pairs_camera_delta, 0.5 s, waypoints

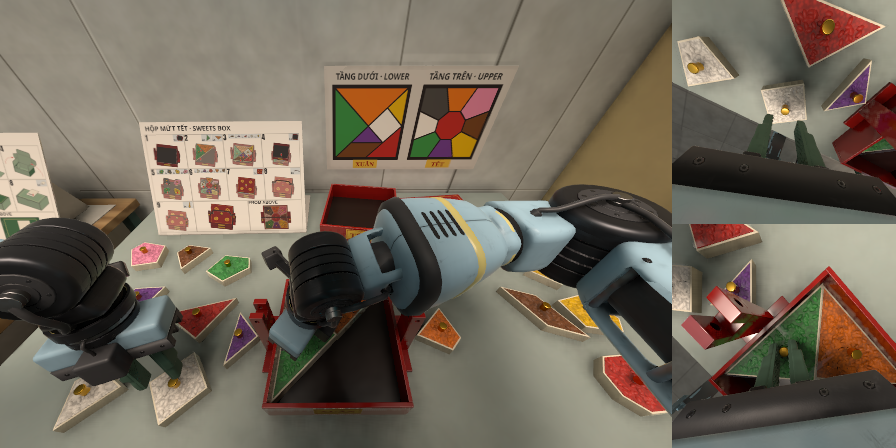R -64 184 390, -25 63 74, 49 -57 65, 13. L -254 213 320, 5 84 54, 95 -21 24, 31. Base. Head 0 41. Camera 452, 0 -75 -66

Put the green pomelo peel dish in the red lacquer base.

R: position x=+0 y=+7 z=+5 grip=-13 | L: position x=+0 y=+0 z=+0 | base forward=+0 left=+0 turn_left=+0.0
